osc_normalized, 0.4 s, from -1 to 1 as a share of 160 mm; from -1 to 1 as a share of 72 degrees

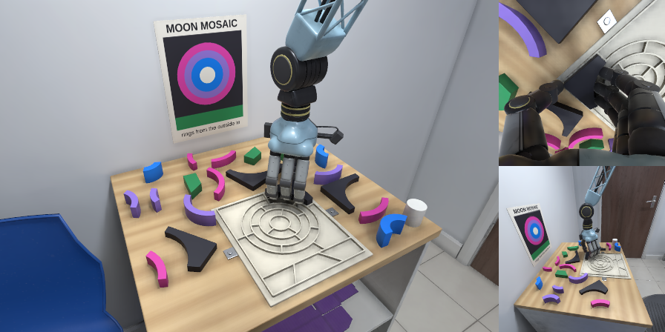R 689 -56 35, -2 0 -100, -82 57 1, 54, tips 0 -46 175, 30 38 178, 0 32 178, -30 38 178. Base. Camera 161 209 470, 80 -25 -55, -30 -95 -1

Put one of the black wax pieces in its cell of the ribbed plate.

[0.001, -0.001, -0.018, 0.000, 0.000, 0.000, 0.47, 0.000, -0.066, 0.012, 0.000, 0.031, 0.006, 0.000, 0.032, 0.010, 0.000, 0.030, 0.006, 0.000, 0.000, 0.000]
